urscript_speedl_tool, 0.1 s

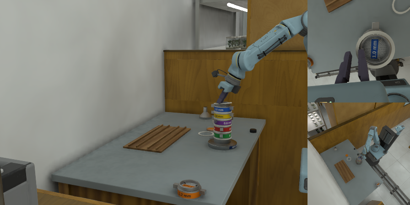R 288 288 1477, -45 88 13, 51 13 85, 16. Base. Camera 505, 0 19 98, 100 2 0

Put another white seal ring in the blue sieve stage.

speedl(in_tool([-0.001, 0.006, 0.002, 0.00, 0.00, 0.00]), a=5)
rq_move(198)
set_base([0.000, 0.000, 0.00])
